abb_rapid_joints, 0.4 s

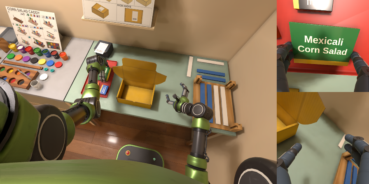R joints 2 -16 117 40 -78 13, 515 -123 167, 87 27 -42, 48 -65 59, 95, tips 0 -56 146, 12 55 147, -12 56 147. L joints 19 23 60 15 -45 157, 647 397 21, 2 0 -100, 100 6 2, 125, tips 0 71 146, 12 -71 146, -12 -71 146. Torso joints 755. Base. Camera 96 14 891, 45 10 -89, 21 -98 0
T_ROB_R: MoveAbsJ [1.6,-16.4,117.1,40.1,-78.2,12.9], vmax, fine, tool0;
T_ROB_R: g_MoveTo 94.6;
T_ROB_R: Set_thumb [0.0,-56.3,145.7];
T_ROB_R: Set_index [11.5,55.3,147.1];
T_ROB_R: Set_middle [-11.5,55.5,146.9];
T_ROB_L: MoveAbsJ [19.2,23.5,60.5,14.7,-45.0,157.5], vmax, fine, tool0;
T_ROB_L: g_MoveTo 125.4;
T_ROB_L: Set_thumb [0.0,71.3,145.5];
T_ROB_L: Set_index [11.5,-71.2,146.4];
T_ROB_L: Set_middle [-11.5,-71.3,146.2];
Set_torso [754.6];
Set_base [0.0,0.0,0.0];

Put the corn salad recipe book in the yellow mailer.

T_ROB_R: g_MoveTo 95.0;
T_ROB_R: Set_thumb [0.0,-56.6,145.6];
T_ROB_R: Set_index [11.5,55.7,147.1];
T_ROB_R: Set_middle [-11.5,55.9,146.9];
T_ROB_L: MoveAbsJ [19.2,22.1,69.2,13.1,-52.2,159.9], vmax, fine, tool0;
T_ROB_L: g_MoveTo 110.8;
T_ROB_L: Set_thumb [0.0,61.0,148.3];
T_ROB_L: Set_index [11.5,-63.5,148.8];
T_ROB_L: Set_middle [-11.5,-63.6,148.6];
